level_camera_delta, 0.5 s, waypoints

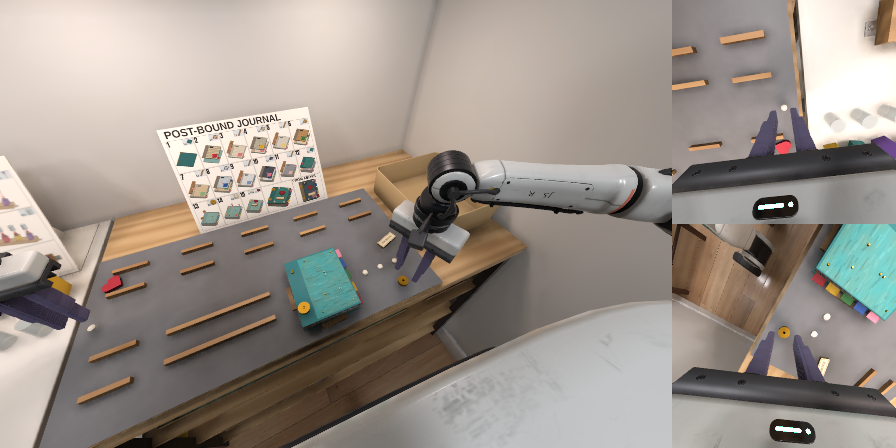R 169 453 280, 0 100 1, -72 -1 69, 35. L -528 451 169, -1 100 0, -92 0 -40, 25. Base. Camera 526, 0 73 69, 100 0 0

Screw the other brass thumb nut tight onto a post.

R500546500 L500500500 B500500500
